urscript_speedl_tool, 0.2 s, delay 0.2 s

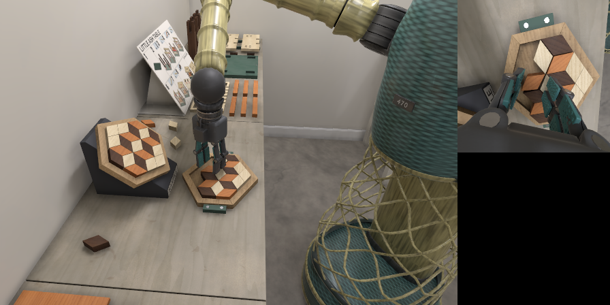R -49 531 697, 0 100 0, 83 0 -55, 45. Base. Camera 584, 0 58 81, 100 0 0

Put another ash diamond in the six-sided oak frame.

speedl(in_tool([0.174, -0.081, -0.025, 0.00, -0.01, -0.67]), a=5)
rq_move(152)
set_base([0.000, 0.000, 0.00])
